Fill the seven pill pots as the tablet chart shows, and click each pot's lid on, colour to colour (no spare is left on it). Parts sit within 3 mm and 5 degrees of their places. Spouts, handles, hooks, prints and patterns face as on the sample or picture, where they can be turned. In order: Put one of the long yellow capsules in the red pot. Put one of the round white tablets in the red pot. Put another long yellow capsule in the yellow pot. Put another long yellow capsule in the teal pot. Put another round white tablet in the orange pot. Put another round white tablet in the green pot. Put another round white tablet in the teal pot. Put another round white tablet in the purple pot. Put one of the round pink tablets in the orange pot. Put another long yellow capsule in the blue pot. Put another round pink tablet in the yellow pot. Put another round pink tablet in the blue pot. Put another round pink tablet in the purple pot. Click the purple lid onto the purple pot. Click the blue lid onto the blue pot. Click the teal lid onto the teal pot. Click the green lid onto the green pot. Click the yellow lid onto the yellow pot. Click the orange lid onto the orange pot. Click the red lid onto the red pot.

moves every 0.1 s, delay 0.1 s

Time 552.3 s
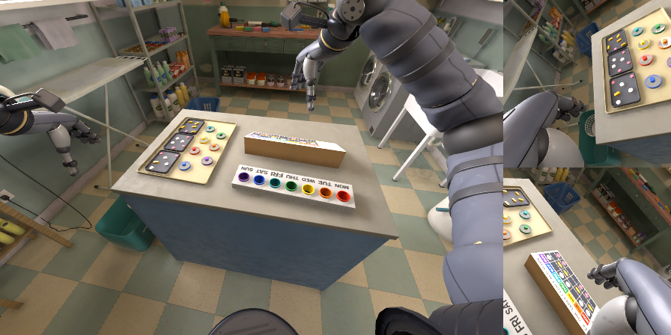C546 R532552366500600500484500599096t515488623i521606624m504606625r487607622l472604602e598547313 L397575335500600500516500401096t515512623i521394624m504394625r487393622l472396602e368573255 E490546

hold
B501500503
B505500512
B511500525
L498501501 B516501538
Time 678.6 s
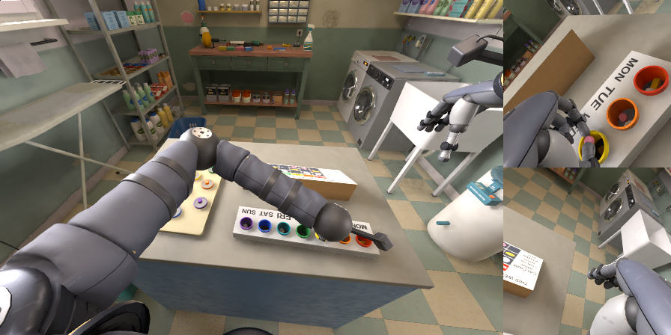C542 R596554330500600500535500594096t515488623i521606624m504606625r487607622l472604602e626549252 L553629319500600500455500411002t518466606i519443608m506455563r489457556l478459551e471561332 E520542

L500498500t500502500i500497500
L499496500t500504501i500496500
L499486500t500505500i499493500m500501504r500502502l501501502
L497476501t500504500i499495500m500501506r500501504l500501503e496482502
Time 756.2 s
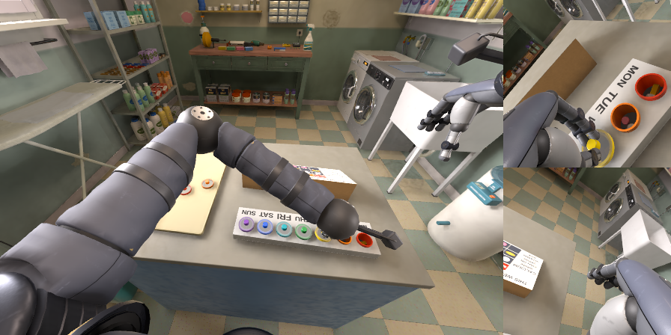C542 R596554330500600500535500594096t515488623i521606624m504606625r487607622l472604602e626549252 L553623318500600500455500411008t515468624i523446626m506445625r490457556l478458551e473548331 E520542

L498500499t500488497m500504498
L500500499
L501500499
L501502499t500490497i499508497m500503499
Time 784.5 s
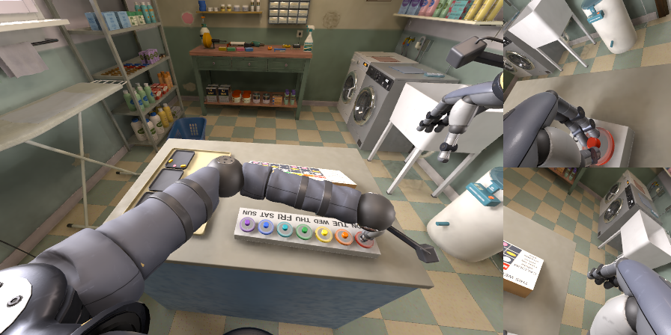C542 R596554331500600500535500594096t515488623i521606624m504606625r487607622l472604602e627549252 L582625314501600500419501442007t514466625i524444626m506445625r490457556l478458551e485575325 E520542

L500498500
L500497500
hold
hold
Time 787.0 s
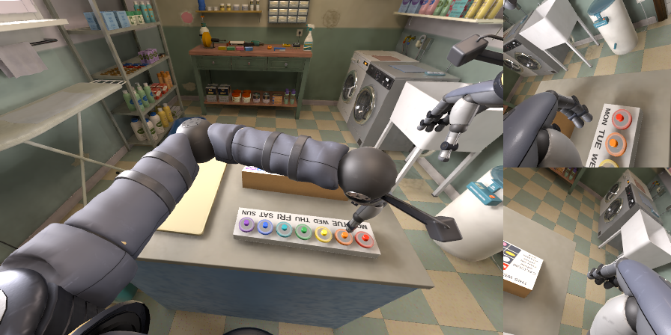C542 R596554330500600500535500594096t515488623i521606624m504606625r487607622l472604602e626549252 L562593308500600500419500442060t515491624i523416626m506416625r490459566l479461559e471556332 E520542

hold
hold
hold
hold
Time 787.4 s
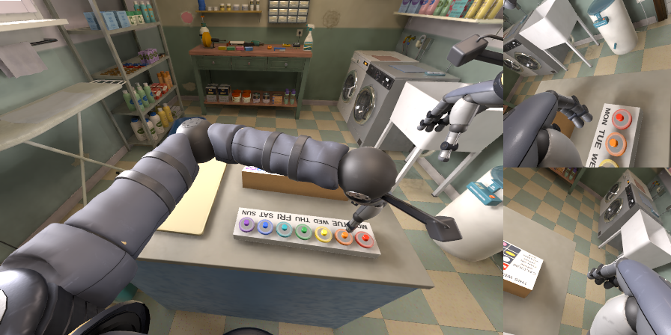C542 R596554330500600500535500594096t515488623i521606624m504606625r487607622l472604602e626549252 L562593308500600500419500442060t515491624i523416626m506416625r490459566l479461559e471556332 E520542

hold
hold
hold
hold
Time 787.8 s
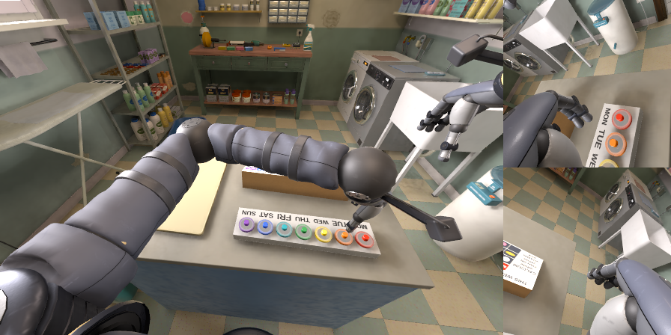C542 R596554330500600500535500594096t515488623i521606624m504606625r487607622l472604602e626549252 L562594308500600500419500442060t515491624i523416626m506416625r490459566l479461559e471556332 E520542

done
